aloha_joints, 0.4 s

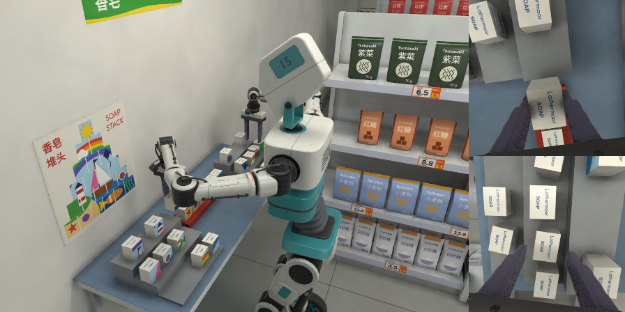R joints 103 80 -98 101 -87 94 -61, 408 -455 164, 0 0 -100, 99 -14 0, 66. L joints 90 39 -84 89 90 -96 -41, 511 205 161, 0 0 -100, 100 -2 0, 46. Torso joints 364. Base. Camera -263 1269 1059, 37 -80 -48, -91 -41 -2
[1.566, 0.677, -1.466, 1.550, 1.564, -1.676, -0.718, 0.36, 1.797, 1.401, -1.719, 1.771, -1.521, 1.635, -1.064, 0.51, 0.364, 0.000, 0.000, 0.000]

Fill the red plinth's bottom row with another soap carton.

[1.564, 0.422, -1.474, 1.469, 1.556, -1.664, -0.544, 0.31, 1.796, 1.401, -1.719, 1.771, -1.522, 1.633, -1.064, 0.51, 0.365, 0.000, 0.000, 0.000]
